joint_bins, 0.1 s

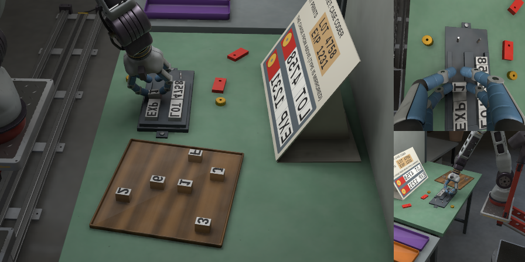R joints -5 17 140 64 27 -56, 679 136 55, 14 42 -90, 99 0 15, 6, tips 18 -13 143, 18 9 142, -18 20 146, -18 -21 146. Torso joints 355. Camera 857 -1201 927, -4 80 -60, 100 5 -1

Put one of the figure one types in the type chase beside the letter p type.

128 129 127 125 129 131 11 128 128 128 128 128 128 128 128 128 128 128 128 128
